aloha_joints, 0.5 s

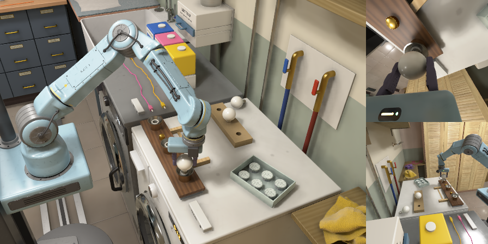R joints -5 52 -64 101 31 75 19, 486 -289 106, 0 0 -100, 89 -45 0, 52. Torso joints 522. Base. Camera 134 -1005 883, 32 72 -61, 91 -41 0
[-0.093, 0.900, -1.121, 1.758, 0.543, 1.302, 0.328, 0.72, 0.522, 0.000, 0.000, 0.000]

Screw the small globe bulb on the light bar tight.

[-0.141, 1.097, -1.399, 1.797, 0.658, 1.571, 1.132, 0.65, 0.522, 0.000, 0.000, 0.000]
